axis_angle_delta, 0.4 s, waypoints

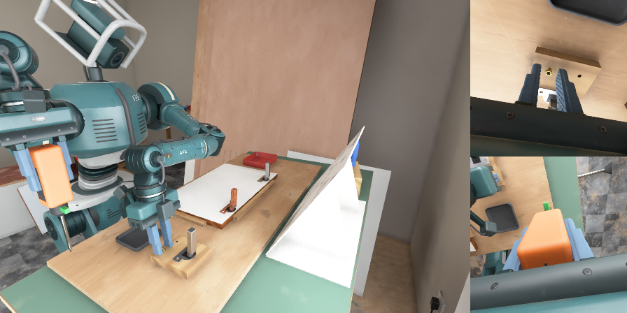R 312 -290 254, 13 0 -99, -1 -100 0, 42. L 412 -146 52, 14 -2 -99, 0 100 -2, 22. Base. Camera 805 -474 430, -48 82 -32, 86 51 -1

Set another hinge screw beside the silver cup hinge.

right position: 0.0 0.0 0.1; gripper: 3.2
left position: 0.2 2.4 3.1
base: 0.0 0.0 0.0
